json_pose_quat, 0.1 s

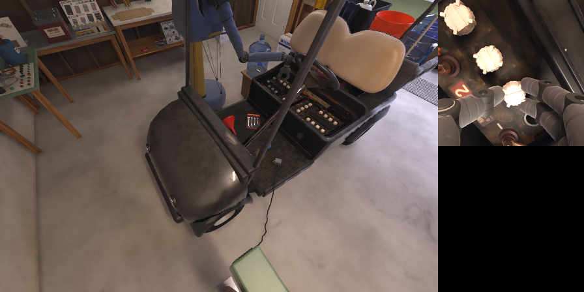R 645 -717 532, 0 0 -100, -81 59 0, 20, tips 0 -20 175, 15 22 177, -15 23 177. Base. Camera -933 -1978 1822, 29 51 -81, 87 -50 0
{"arm": {"position": [0.645, -0.717, 0.532], "rotation": [0.000, 0.453, -0.892, -0.002], "gripper": 0.020, "thumb": [0.000, -0.020, 0.175], "index": [0.015, 0.022, 0.177], "middle": [-0.015, 0.023, 0.177]}, "base": [0.000, 0.000, 0.000]}

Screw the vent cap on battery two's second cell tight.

{"arm": {"position": [0.645, -0.718, 0.531], "rotation": [-0.002, 0.314, -0.950, -0.001], "gripper": 0.005, "thumb": [0.000, 0.003, 0.165], "index": [0.015, 0.001, 0.170], "middle": [-0.015, 0.004, 0.170]}}
